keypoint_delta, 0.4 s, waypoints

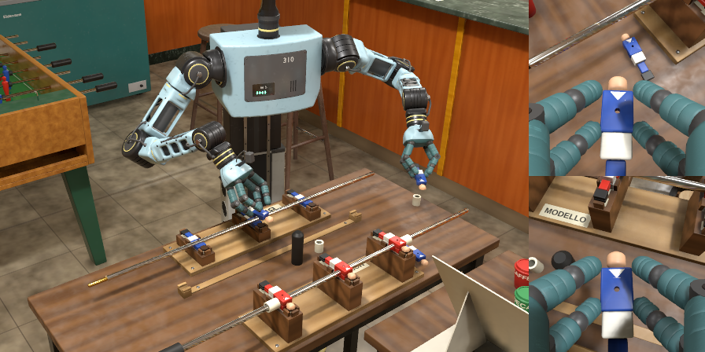R -14 884 1467, 58 71 -41, -58 0 -81, 21, tips 19 -19 131, 19 19 131, -19 20 131, -19 -20 131. L 454 900 1689, 3 74 -67, -100 0 -5, 22, tips 19 19 131, 19 -19 131, -19 -20 131, -19 20 132. Base. Camera 1922, 0 48 88, 100 0 0

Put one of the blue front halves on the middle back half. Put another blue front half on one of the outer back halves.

R500500500502500504497500497t500500500i500500500m500489496r500511496 L500500500495499500504499501t500500500i500500500m500510497r500489496 B488487500
